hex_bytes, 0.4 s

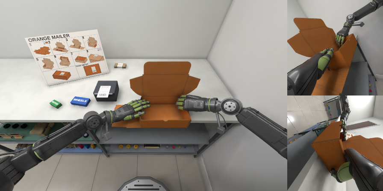R 215 506 390, -14 77 62, -99 -17 -1, 11, tips 16 36 122, 21 62 124, 4 63 124, -12 63 122, -27 64 109. L -33 533 326, 52 84 16, -69 52 -50, 28, tips 49 -106 74, 27 -143 97, 5 -153 102, -18 -146 97, -40 -122 86. Base. Head 0 47. Camera 1336, 0 73 68, 100 0 0

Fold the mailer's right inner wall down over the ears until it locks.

8017E88087FC7E3818FFF8148877BE7F57A17EF8037AF7F17FC7D57EE8037D77FE80A800802800800800B1D800800800800800800800800800800800800800800800800800800800800
